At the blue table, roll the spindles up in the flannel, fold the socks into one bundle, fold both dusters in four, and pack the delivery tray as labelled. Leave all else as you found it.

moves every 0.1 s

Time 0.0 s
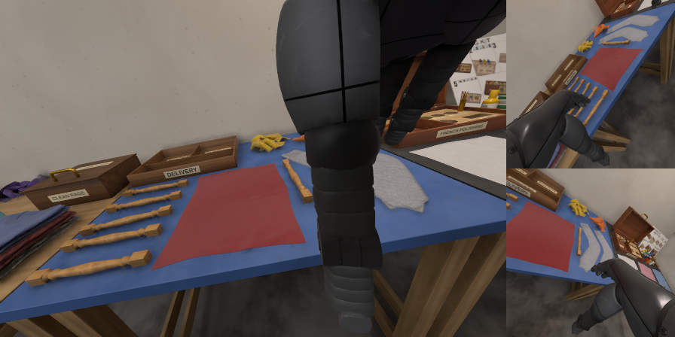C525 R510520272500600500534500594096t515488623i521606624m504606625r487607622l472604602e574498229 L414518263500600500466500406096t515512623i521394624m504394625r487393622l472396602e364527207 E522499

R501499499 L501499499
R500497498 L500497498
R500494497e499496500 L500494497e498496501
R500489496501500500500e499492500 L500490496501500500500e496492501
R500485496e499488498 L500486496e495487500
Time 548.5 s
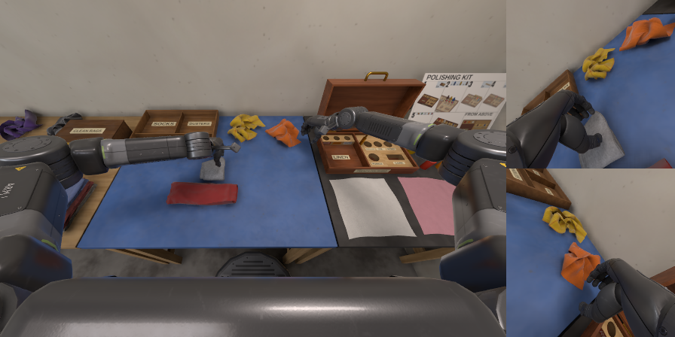C555 R562636387494599509447489584040t515519624i521574626m504574626r488574621l472577609e608563296 L467636356500600503499503400040t515481625i521426626m504426626r487426621l473423609e395568297 E500554

L539487513
L526492508
L509496502501499500500
hold
L498499499
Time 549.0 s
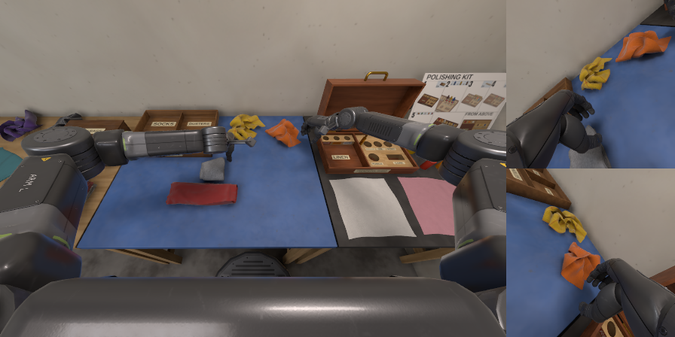C555 R562637387494599509447489584040t515519624i521574626m504574626r488574621l472577609e607563296 L476633359500600505500505400040t515481625i521426626m504426626r487426621l473423609e404568303 E500554

B501500500
B508502500
B518505501
B524507502
B521506501
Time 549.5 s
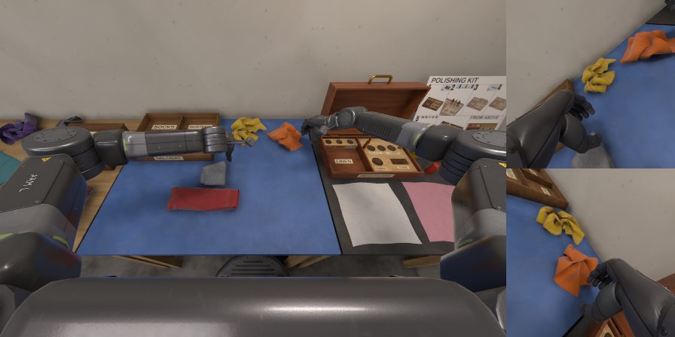C555 R562636388494599509448489584040t515519624i521574626m504574626r488574621l472577609e607564298 L476633360500600505500505400040t515481625i521426626m504426626r487426621l473423609e403568304 E500554

hold
hold
hold
hold
hold
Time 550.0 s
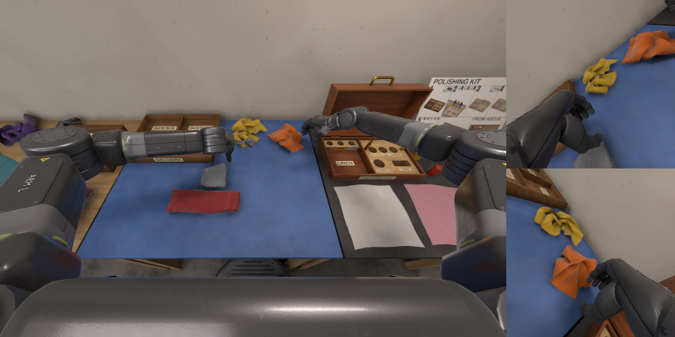C555 R562636387494599510447488584040t515519624i521574626m504574626r488574621l472577609e608563297 L476632360500600505500505400040t515481625i521426626m504426626r487426621l473423609e403568305 E500554

hold
hold
hold
hold
hold
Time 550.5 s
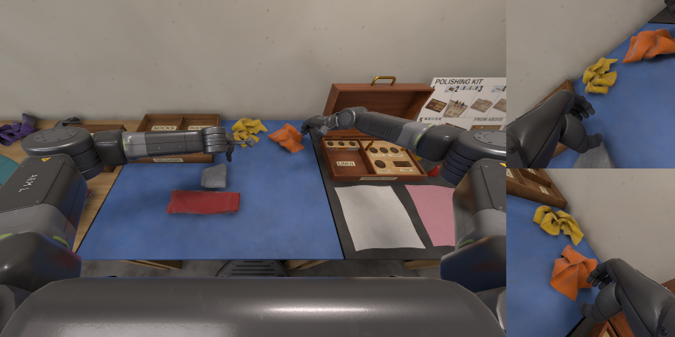C555 R562637387494599509447489584040t515519624i521574626m504574626r488574621l472577609e607563296 L476633359500600505500505400040t515481625i521426626m504426626r487426621l473423609e404568303 E500554

R499498498500499500500i500499500m500499500l500498500
R497500500501494498500t500504500i500494500m500494500r500495500l500494500
R495502500502488496500
R495503499503486495500t500504500i500495500r500495500
R496502499503485495500t499504500
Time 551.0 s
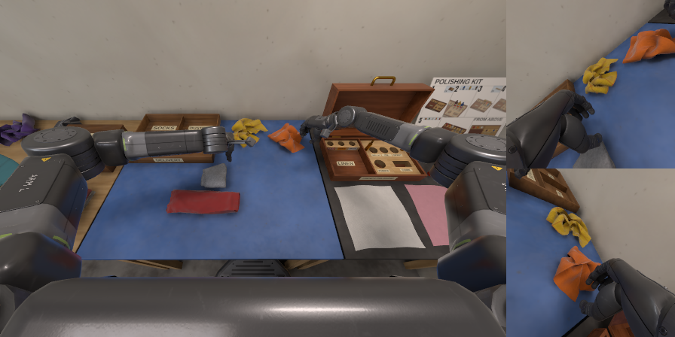C555 R561638387498599511433490574030t516523624i521568626m504568626r488569621l472571609e606566296 L476633360500600505500505400040t515481625i521426626m504426626r487426621l473423609e404568303 E500554

R495502499502485495500i500497499m500498499
R495502500503485494500t500508499i500495499m500497499
R496504500503485494500t500501500i500499500m500500499
R496504500503485495500i500502500m500501500
R495504499503486496500
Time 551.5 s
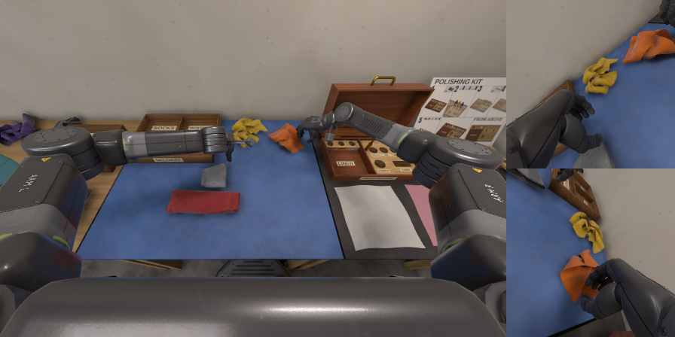C555 R559640388503599516415494552026t515527624i521567625m504567625r488569621l472571609e602571298 L476633360500600505500505400040t515481625i521426626m504426626r487426621l473423609e404568303 E500554

R496504500504487498500i500502500
R496505500505486498500
R496506500505486498500
R496506500504486498500
R497507500504487499500
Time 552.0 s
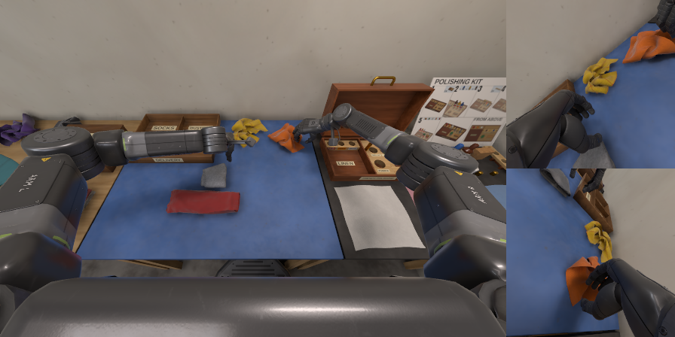C555 R557644389501597525404494528027t515526624i521568625m504568625r488569621l472571609e597576300 L476633360500600505500505400040t515481625i521426626m504426626r487426621l473423609e404568303 E500554

R497507500505486499500
R497507499504487498500
R498507499503491498500
R499507499502495499500
R499507499
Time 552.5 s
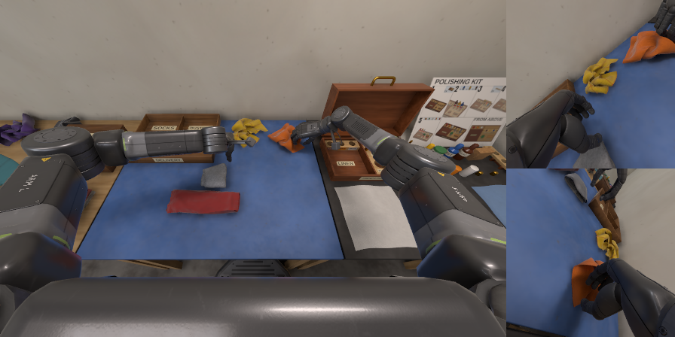C555 R556648389499595530401495512027t515526624i521568625m504568625r488569621l472571609e591580302 L476633360500600505500505400040t515481625i521426626m504426626r487426621l473423609e404568303 E500554

R498507499501498500500
R499508499501498500500
R499507498501498500500
R500504498
hold
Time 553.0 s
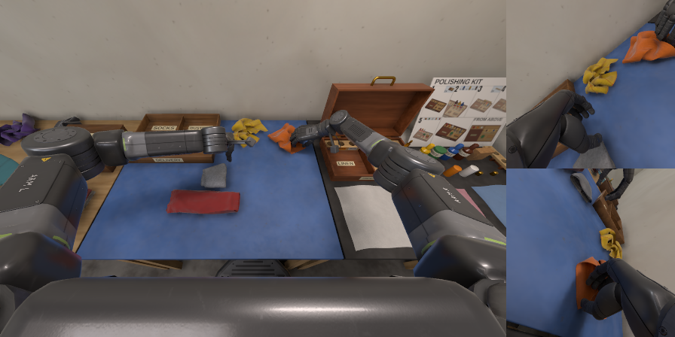C555 R556652389498595531401494509027t515526624i521568625m504568625r488569621l472571609e588582302 L476633360500600505500505400040t515481625i521426626m504426626r487426621l473423609e404568303 E500554

hold
R499498499
hold
hold
R499498499
hold
hold
R499498499
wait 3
R500500498
R502503498
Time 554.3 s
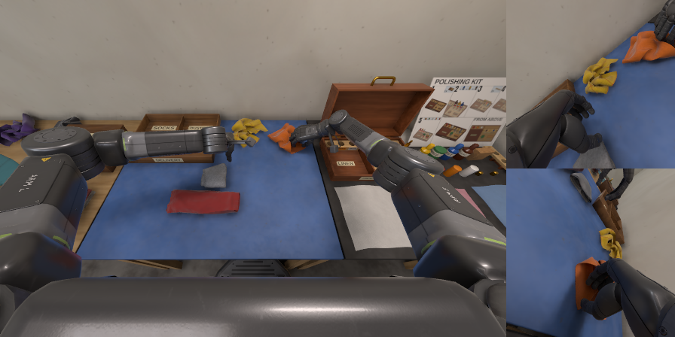C555 R555652389498595531401495509027t515526624i521568625m504568625r488569621l472571609e588582303 L476633360500600505500505400040t515481625i521426626m504426626r487426621l473423609e404568303 E500554

R502505498
R500504498
R500504498
hold
R500503499
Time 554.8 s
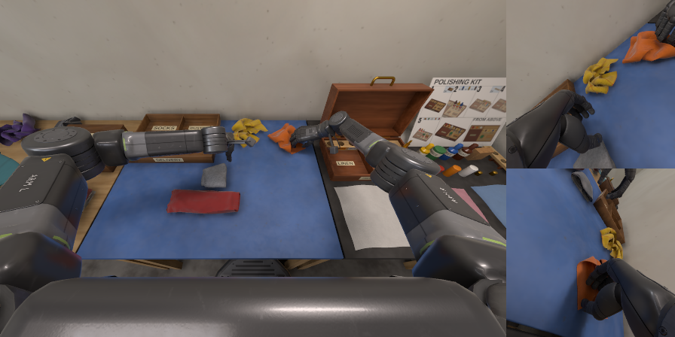C555 R556653390498595532401495509027t514526624i521568625m504568625r488569621l472571609e587583303 L476633360500600505500505400040t515481625i521426626m504426626r487426621l473423609e404568304 E500554

Rt502500500
hold
Rt502500501
hold
Rt501503500i500496500m500496500r500495500l500495500
R498502499t501505500
R497502499i500496500m500496500r500495500l500495500
R496502499i500496500m500496500r500495500l500495500
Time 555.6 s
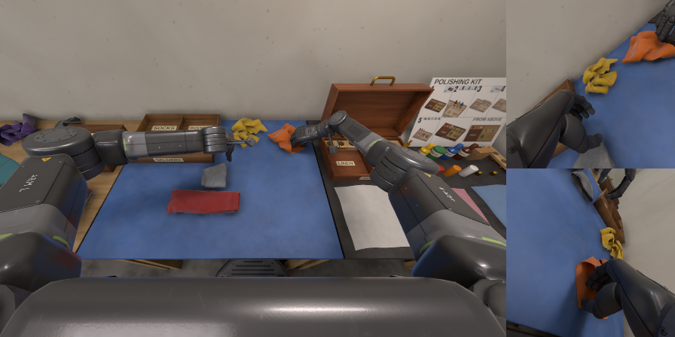C555 R556653390498595532401495509021t514528624i521564625m504564625r488564621l472566609e586583303 L476633360500600505500505400040t515481625i521426626m504426626r487426621l473423609e404568303 E500554

R496501498t501505500i500496500m500496500r500495500l500495500
R495501498t501505500i500496500m500496500r500495500l500495500
R496502498t501506500i500496500m500496500r500495500l500495500
R496502498t501506499i500496500m500496500r500495500l500495500
R496501498t501506499i500496500m500496500r500495500l500495500
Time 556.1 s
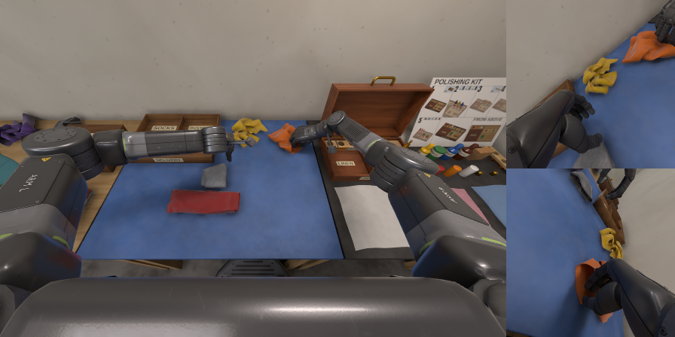C555 R554653390498595532401495509009t514533625i521557625m504558625r488556622l472558609e586583303 L476633360500600505500505400040t515481625i521426626m504426626r487426621l473423609e404568303 E500554

R496502498t501506500i500496501m500495501r500495500l501495500
R497502498m500495500r500495500l501495500
Rt501504500i501497501m500495500r500495500l500495500
Rt501505500i501496500m500494500r500495500l500495500
R500502498t500506500i501495499m500495500
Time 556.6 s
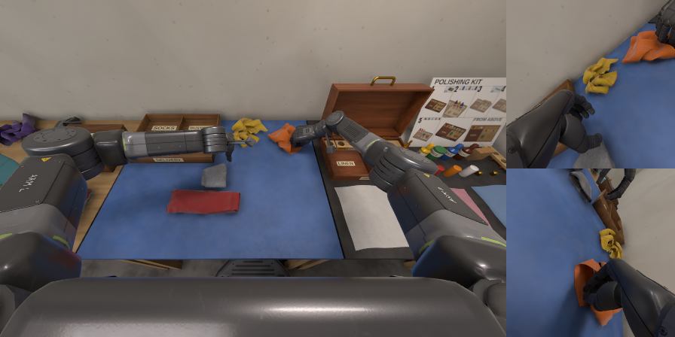C555 R553653390497595532401494509000t515539625i521551626m504551626r487549622l472551609e586583303 L476633360500600505500505400040t515481625i521426626m504426626r487426621l473423609e404568303 E500554

Rt500506500i500496499m500496500
Rt500507499
Rt501507498i499496499m500497499
Rt502514495i499492497m501495498
Rt503521491i498488495m501494496
Rt503523490i498487494m501494496
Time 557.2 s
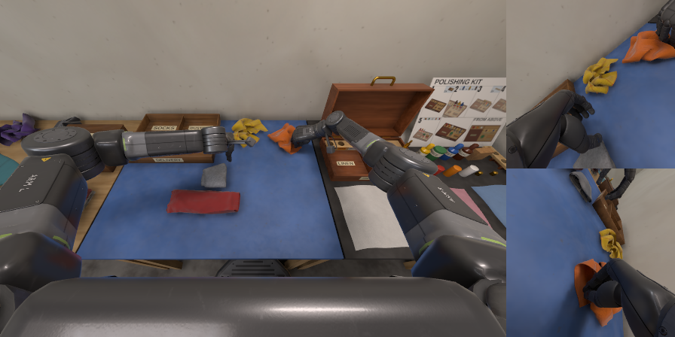C555 R553653390497595532401494509000t514543625i520549625m504547626r487547622l472549609e586583303 L476633360500600505500505400040t515481625i521426626m504426626r487426621l473423609e404568303 E500554

hold
Rt504521491m501494497
hold
hold
R505494499499501501500
R510487499t504516494i503489496m500498498r500503500l499503501
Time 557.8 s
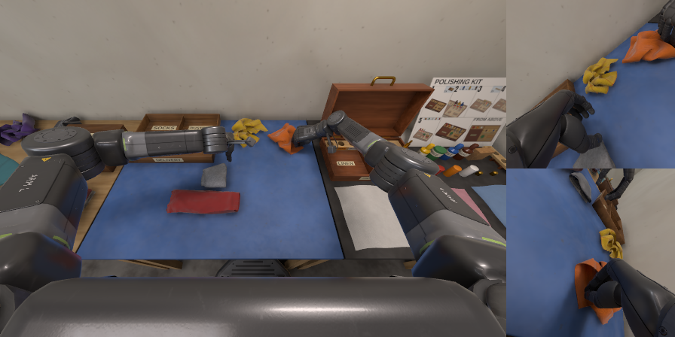C555 R554653389497595531401494509000t513543625i517551625m504548626r487547622l472549609e586583303 L476633360500600505500505400040t515481625i521426626m504426626r487426621l473423609e404568303 E500554

R510482500499502502500t503500498i503501500m500507501r499514502l498511501
R507481500499503503500t502485500i501516501m500517500r499517500l499518501
R503480501498506506500t501484501i500518501m500520500r500517500l501519500
R501479502498510509500t500483501i500514500m500516500r501509499l501512499
R500479505498512511500i501508499m500508500r501508500l501507499
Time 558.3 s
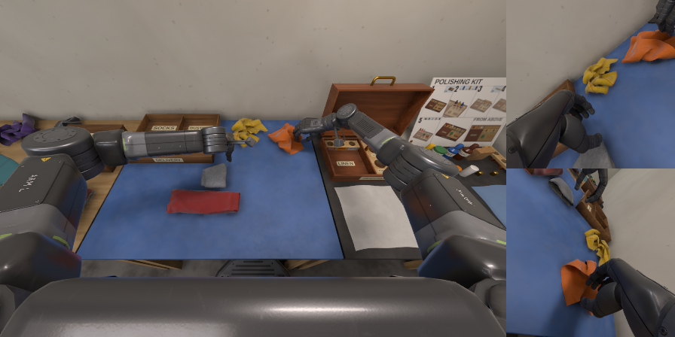C555 R557642390490595528404484521026t515527625i520567626m504568626r487567622l472570610e592580301 L476633360500600505500505400040t515481625i521426626m504426626r487426621l473423609e404568303 E500554

R500480506498512511500
R499483507498512511500
R500487508498512511500
R498492510500513512500
R496496512502513513500
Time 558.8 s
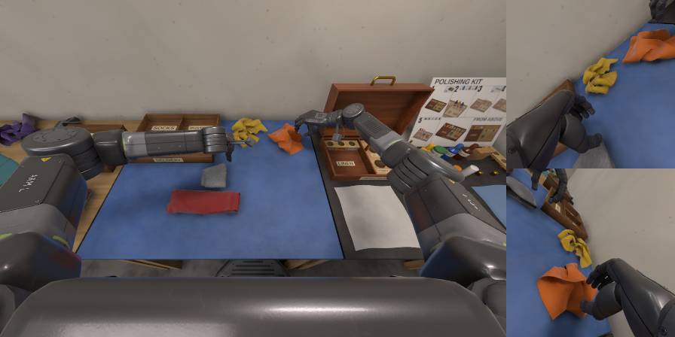C555 R556636396477592530417465543031t515524625i521570625m504570626r488571622l472572609e595581299 L476633360500600505500505400040t515481625i521426626m504426626r487426621l473423609e404568303 E500554

R495498514502513513500
R494499515502513512500
R493499514503513512500
R493500512503513512500e493511498
R493500510503511509500
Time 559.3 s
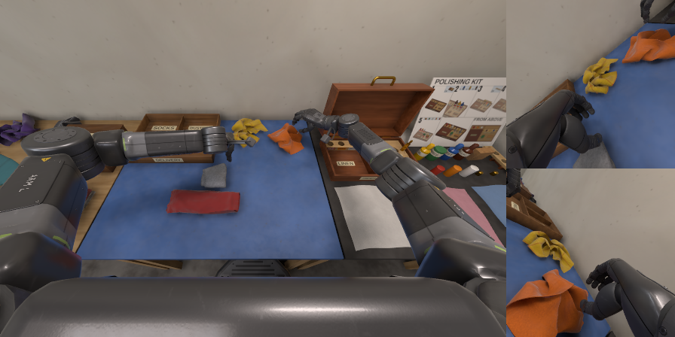C555 R553636403465585539437448557031t515524625i521570625m504570626r488571622l472572609e591588298 L476633360500600505500505400040t515481625i521426626m504426626r487426621l473423609e404568303 E500554

R493500508504509506500
R493502506504507505500
R494504505503507505500
R494504504503507505500
R494504503503507504500
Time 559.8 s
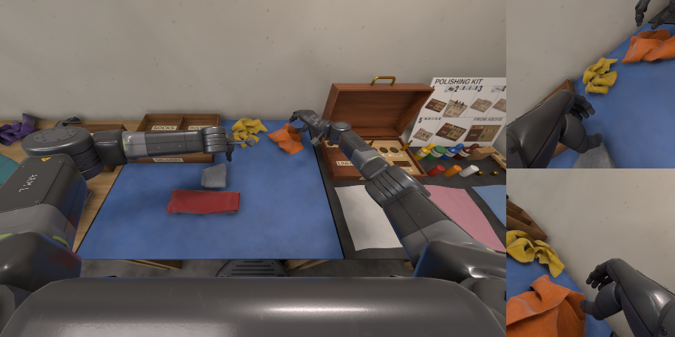C555 R549637408463578550453438562031t515524625i521570625m504570626r488571622l472572609e587593297 L476633360500600505500505400040t515481625i521426626m504426626r487426621l473423609e404568303 E500554

R496503501
R498500499501502501500
hold
hold
hold
hold
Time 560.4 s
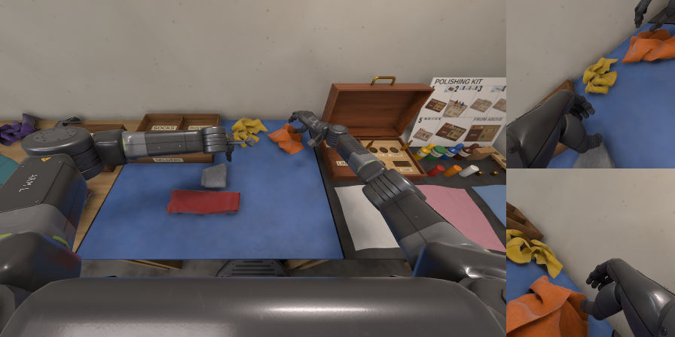C555 R548638408463577552456436563031t515524625i521570625m504570626r488571622l472572609e586596295 L476633360500600505500505400040t515481625i521426626m504426626r487426621l473423609e404568303 E500554

Re495502501
Re492505500
Re491507499
Re491509499
Re490509499
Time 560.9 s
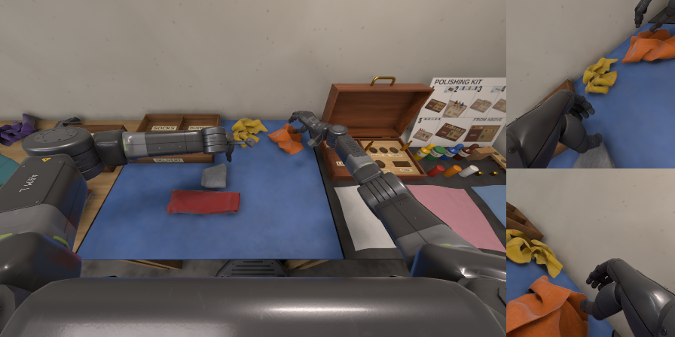C555 R548638408463577552456436563031t515524625i521570625m504570626r488571622l472572609e583599295 L476633360500600505500505400040t515481625i521426626m504426626r487426621l473423609e404569303 E500554

Re488507500
Re487506500
Re487506501
Re487506501
Re487505501
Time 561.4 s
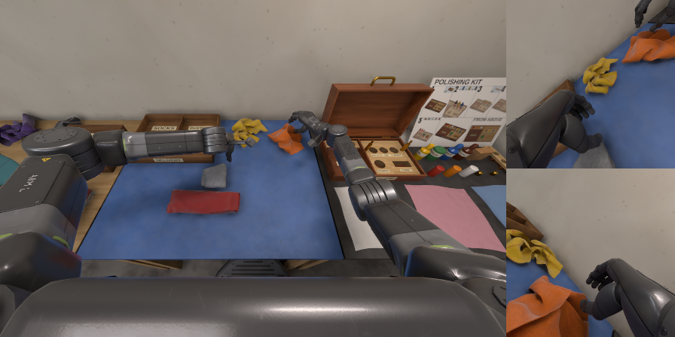C555 R548639408463577552456436563031t515524625i521570625m504570626r488571622l472572609e577603294 L476633360500600505500505400040t515481625i521426626m504426626r487426621l473423609e404568303 E500554

R501497498499502499500t500503500i500499500m500499500r500497499l500497500e492508496
R503495494496508498500t501508498i500497499m500498499e505513487
R503493491494513498500t500503500i500498500m500497500r500498500l500498500
R502492490494514498500t500503500m500498500r500499500
R501494490494513498500t500506499i500497500m500498500
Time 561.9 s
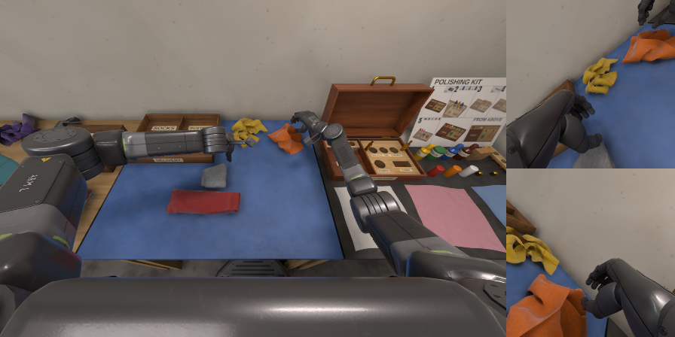C555 R550637406472581551463442572024t515529624i521568625m504568625r488568622l472570609e580608287 L476633360500600505500505400040t515481625i521426626m504426626r487426621l473423609e404568303 E500554

R501494491494513498500t500499500i500499500m500499500
R502495492494514498500t500497500i500499500
R503497492493515498500
R504497491493515497500
R504498491493515497500m500501500
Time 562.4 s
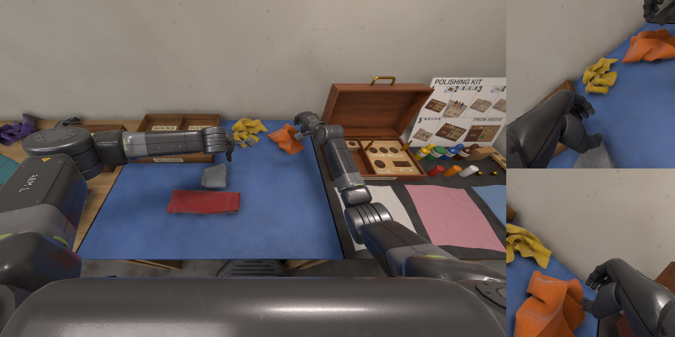C555 R552635402488588546481452586024t515527624i521567625m504566626r488568621l472570609e575614282 L476633360500600505500505400040t515481625i521426626m504426626r487426621l473423609e404568303 E500554

R505499491493515498500e486506498
R505499491492516499500e496500502
R506501491491517500500e500497504
R506502491491518501500e501495507
R505503491491518502500e499494508
